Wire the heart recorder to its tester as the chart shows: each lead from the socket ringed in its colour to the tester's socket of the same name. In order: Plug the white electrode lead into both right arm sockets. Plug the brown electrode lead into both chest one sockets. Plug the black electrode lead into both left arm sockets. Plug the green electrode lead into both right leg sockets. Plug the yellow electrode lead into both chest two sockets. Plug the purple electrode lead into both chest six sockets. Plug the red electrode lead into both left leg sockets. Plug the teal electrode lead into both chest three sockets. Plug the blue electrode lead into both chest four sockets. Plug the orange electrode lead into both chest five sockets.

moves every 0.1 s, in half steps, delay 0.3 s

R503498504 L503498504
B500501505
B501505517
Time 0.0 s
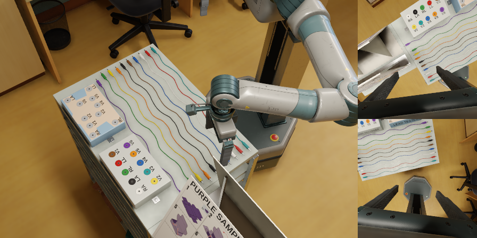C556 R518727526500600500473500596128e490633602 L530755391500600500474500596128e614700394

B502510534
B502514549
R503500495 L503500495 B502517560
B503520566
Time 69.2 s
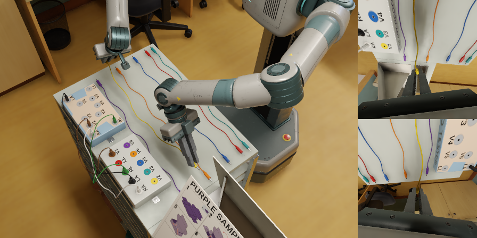C556 R426781504466585540411484457011e453690555 L513780389528585455566516573011e569690399

R495426464460524501500 L468424504512476541500
R495430460459526500500 L468430502512476541500
R492434457459526500500 L467434498512476541500
R490438449459524500500 L464438494511474539500
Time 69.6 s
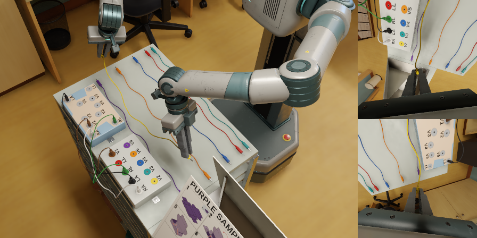C556 R426767498470593522406476476011e452683565 L507767390514593465550524583011e578683396

R486442446460524501500 L462440491511474539500
R482446436460524501500e500494508 L459446487509474539500e533494490
R478450429459524500500e500498500 L458452481509476539500e531498490
R472456418457524500500e500504488 L454458474510476541500e526506489
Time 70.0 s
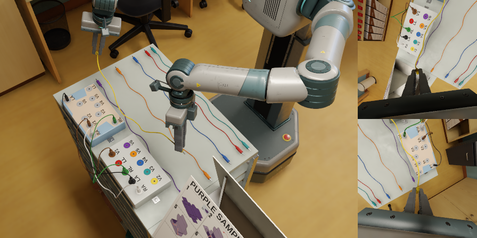C556 R424756490472596504404473497011e451680572 L501756389496596472530528591011e586680393

R468464406457524500500 L449464469512476541500e522516488
R462476395458526502500 L444476462512476541500e516524489
R458486386458526502500 L443486458512476541500e512528490
R461500387458524502500 L448500459510476541500
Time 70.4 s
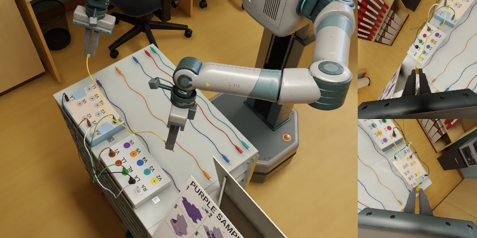C556 R420748478472595485405474517011e452679573 L493748386478595476510527596011e592679391

R466512394458524502500 L455512466510474541500
R480532414458524502500 L470532479510474541500
R493552432458524502500 L483550495510476541500
R511578461460524501500e488566512 L505576515509478539500
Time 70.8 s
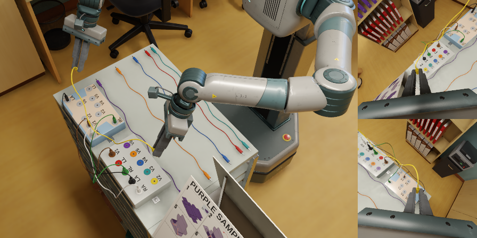C556 R413746458468589467409481537011e452683565 L484746378460589478490520598011e596682389

R523598483462522501500e486576523 L518596531509478537500
R528614497466518502500e487588529 L523612536510480531500
R522622498472516501500e493600516 L516620532509484527500e519562492
R504624491482510499500e500570502 L500620512505490517500e502590500
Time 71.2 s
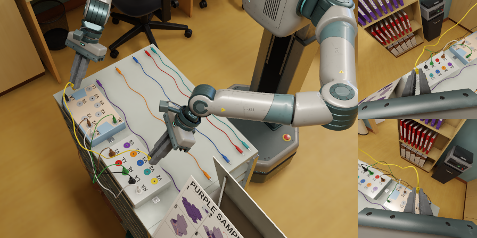C556 R411756447461579453416491554011e451692563 L481756377444579476472509595011e602692385

R489616486e506584478 L487614498e485586505
R486588488e508568476 L486590490
R495562495e507558482 L493558493
R498532502e504528491 L498532502
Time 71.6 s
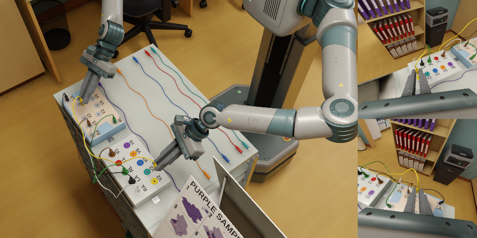C556 R413777446456571445421500562011e449706566 L483776381435571473463501593011e608704383

R503516506 L503516504
R501508504 L503508504
L502504502
hold
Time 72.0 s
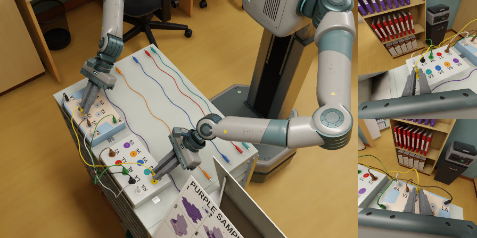C556 R412788445456571445421500562011e450715564 L481787380435571473462500593011e606714384

R502500502 L500500502
hold
hold
hold
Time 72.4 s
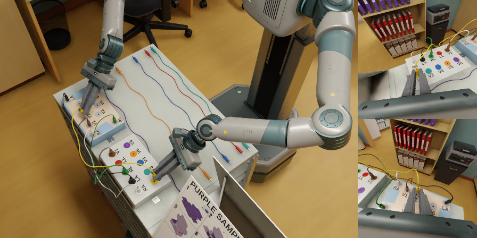C556 R412789445456571445421500562011e450716564 L481788380435571473462500593011e606715384

R500502502 L500502502
R500508502 L498508502
R500512502 L499514504
R500514502 L501514504
R500514502 L501514504
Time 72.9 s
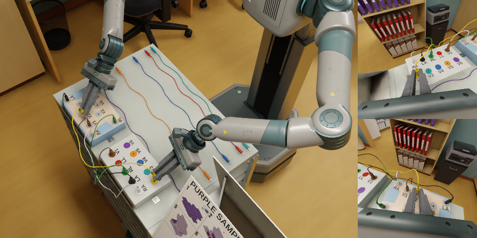C556 R412789445456571445421500562011e450716564 L481789380435571473462500593011e606715384

R502512502 L502514502
R502508502
hold
hold
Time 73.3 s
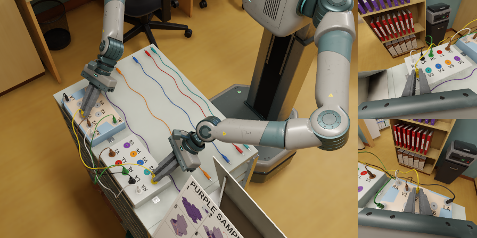C556 R412792445456571445421500562011e450718563 L481791380435571473462500593011e605717384

hold
R502516502 L500516502
R502528502 L500526502
R502536502 L500536502
R502538502 L502538502
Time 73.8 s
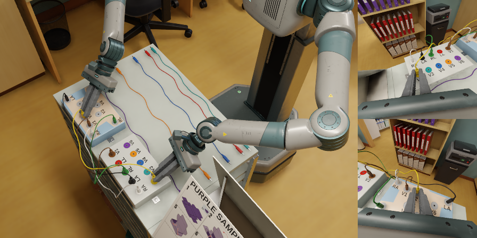C556 R412792445456570444422500562011e450719563 L481792380434571473462500593011e605718384

R502538502
L500528502
hold
R503526504
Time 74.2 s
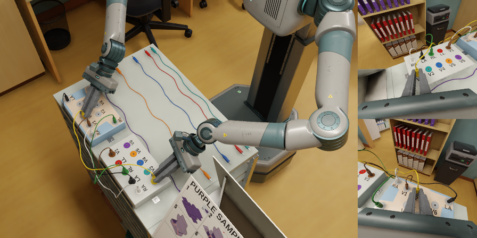C556 R412794445455569443421500562011e451721563 L481794380434570472462501593011e605721385

R503516504 L503516504
R503506504 L503506504
R502500502e499484496 L503500504
R502496502e499486494 L503496504e492486501
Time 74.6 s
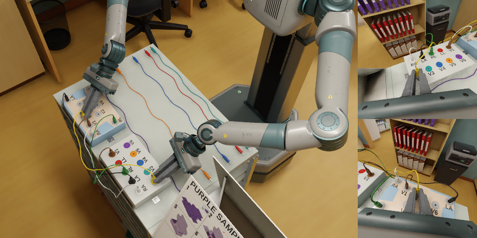C556 R412795445455569443421500562011e451722563 L481795380433569472462501593011e605721385

Re501490494 L503494504e492484500
R503496504500500500500 Le492492501
hold
hold
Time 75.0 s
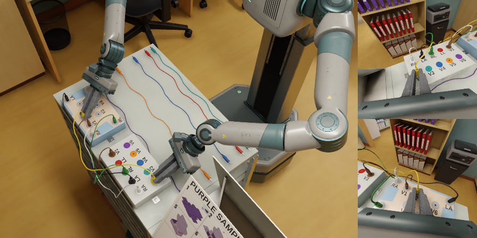C556 R412795444456571444421500562011e451720563 L481795380434571473462500593011e605720385

hold
hold
R503496504500500500511 L503494504500500500511
hold
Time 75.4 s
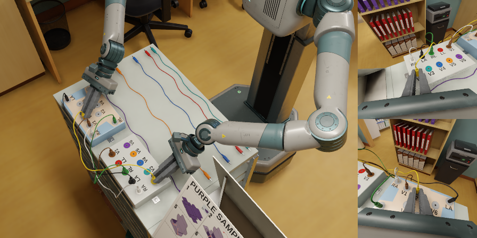C556 R412795445456570444421500562011e451720563 L481795380435571473462500593011e605719385

hold
hold
R508488509502498500500 L509488504500502498497
R519464525506496501500 L527466511499504494500
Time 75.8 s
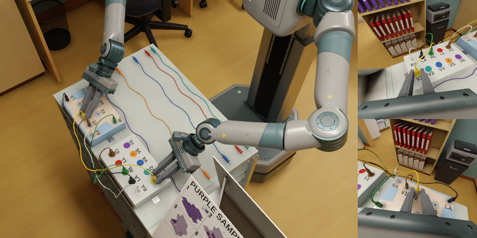C556 R412794445456570444421500562022e451720563 L481794380435571473462500593022e605719385

R532436543513492502500 L546438520496508489500
R544418561523486502500 L562418529494512481500
R546418563531482502500e492444520 L561418531491518471500e511412494
R541434557537478501500e499408504 L548432526489522463500e497436496
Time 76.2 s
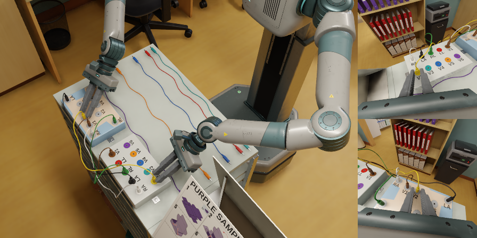C556 R413791447457571445421499561022e450718565 L483791381436572474464501593019e606717384

R535454544541474500500e502432491 L528452519488524459500e463422507
R523466538543474502500e509414472 L515468515488526459500e447432512
R522474532543474502500 L507474513488526459500e432428519
R520478529543474502500 L505478513486524460500e427446522
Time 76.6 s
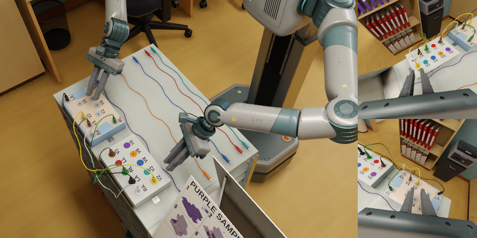C556 R421779456461579454415487551022e448706570 L493778385445580475474512596019e611705383

R519482527543474502500 L502480512486524460500e423456525
R517484525543474502500 L502484510486524460500e422464527
R515490528543474502500 L501490506488524459500e420472529
R513494528543474504500 L501494506486524460500e420478531
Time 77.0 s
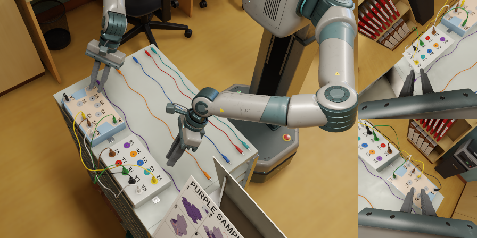C556 R424774461466589469408476532022e450693566 L494774387462589476493523597019e602694385

R512498530542474504500 L503496504486524460500
R510500531542474504500 L505500503486524460500
R508504531541476502500 L506504501486524460500
R508508533543476502500 L506508499486524460500
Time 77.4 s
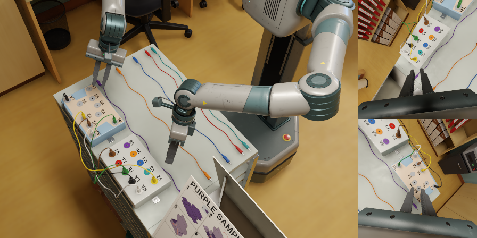C556 R427773466468594487406469510022e452688558 L494773388480594473514530594019e590688389

R506512533543476504500 L506512497487524462500
R505516536542474504500 L507516495487524462500
R503520538542474504500 L509520492487524462500
R501524538542474504500 L509524492486524460500
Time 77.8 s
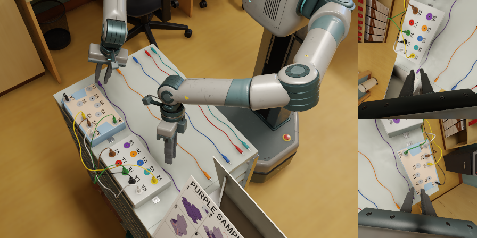C556 R428774471467594506406468488022e455686550 L494774388499595467535531588019e578686395

R499528539542474504500e521516447 L510528490486524460500
R500532541542474504500 L510530490486524460500
R496536542541474502500 L514536485487524462500
R494540544541474502500 L515542483487526462500
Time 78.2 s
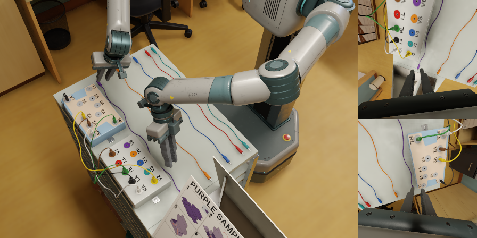C556 R428778477462590523411471465022e458687543 L496778386515590459554527580019e567688401

R485552548542476504500e511558463 L521552474487524462500
R475568551540476505500e505580475 L528568464487524462500e462580525
R467576551535478504500 L531574458488520468500
R466572545527482503500 L531572458489516476500
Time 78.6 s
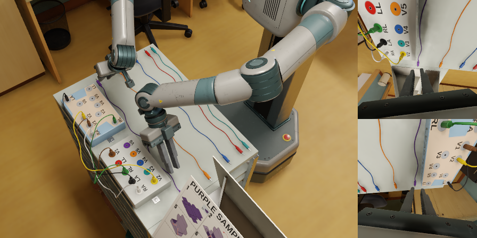C556 R427785484456582538418481446022e460690536 L498785383528582450570518569019e557693408

R474552533517488503500e501560496 L524552467493512485500e490548510
R487528519e500540502 L517528483e493528505
Le496516503
R501500504500500500500
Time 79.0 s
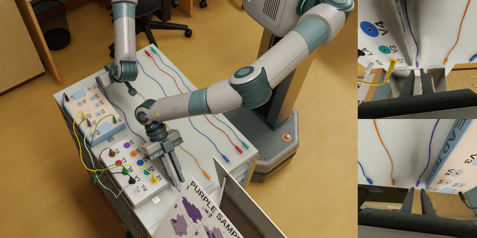C556 R421798492450572548426492434022e461702533 L502797376537572441580508559019e552705411

hold
hold
R491508508 L506510491e500524500
R485518515 L513520483e509540492
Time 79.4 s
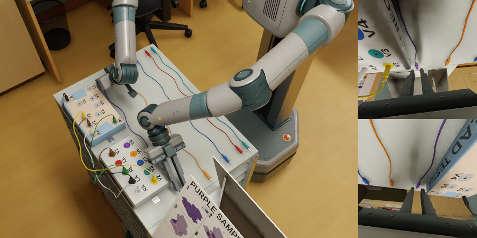C556 R420800494449571548427493432022e460707534 L504800375537571440582507557019e552708411

R481528518 L515530481500502498500e511544494
R486532513500500502500e500544500 L514532485
R493528507e500546502 L507526493498502500500
R499524504e502544500 L504520497
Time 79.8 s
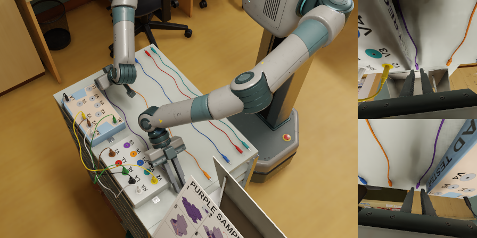C556 R418802495449571548427493432022e460708534 L504802373537571440581507558019e553710410

R501514504500500500500
hold
hold
R502504502500500500479 L500502502500500500481
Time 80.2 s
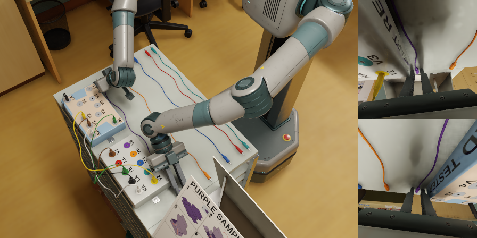C556 R417807496449571549427493432022e460714536 L505807371537570439582507557019e555715409

hold
L500500500
hold
hold
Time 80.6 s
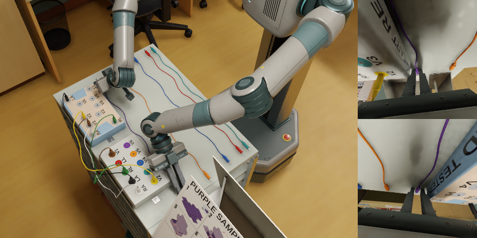C556 R417807496449570549426493433011e460715536 L506807371536570439582507557011e554715410

hold
R498474500494502499500 L500472502501498504500
R500442498487506498500 L500440502504494509500
R503406495479512498500 L499404506506488519500
R513388493471518497500 L501388516509482527500
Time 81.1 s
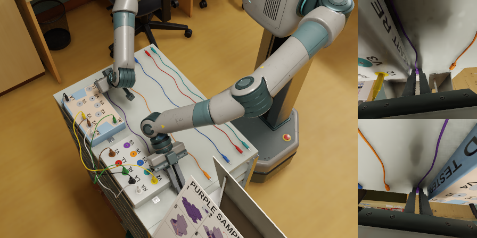C556 R417807496449570550426493433011e460715535 L506807371537570439582507557011e554715410

R519388490465522496500e479426551 L498388523513478534500e548422464
R520398486461524497500 L497398525513476536500
R519410484460526495500 L495408527513476538500
R519416484460526495500 L495416527513476538500
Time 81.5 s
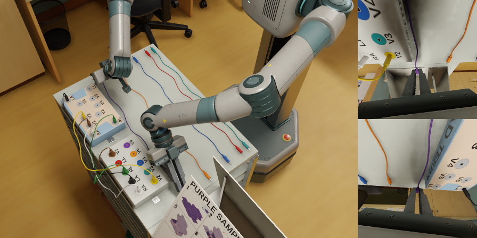C556 R417795495452575544423487438011e456706542 L505794372533575443578513562011e560706404

R520420486460526495500 L497420529515476538500
R522420486459526498500 L497420529515476538500
R520424486459526498500 L495424529513474538500
R515426485458526496500e492470554 L493426528513474538500
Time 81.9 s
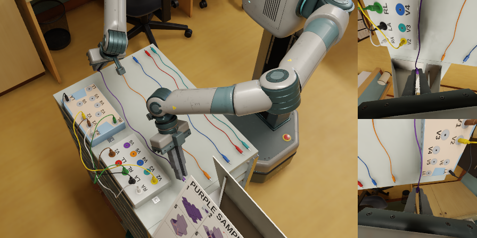C556 R420778492459585532414476454011e453695552 L504778376522585453564524573011e570694398

R510432486458526496500 L487430529513474538500
R503434483458526496500 L481432528513476538500e544476486
R497438482458526496500 L473438529513476538500e535482489
R488442480458526496500 L465440529514476540500e527484493
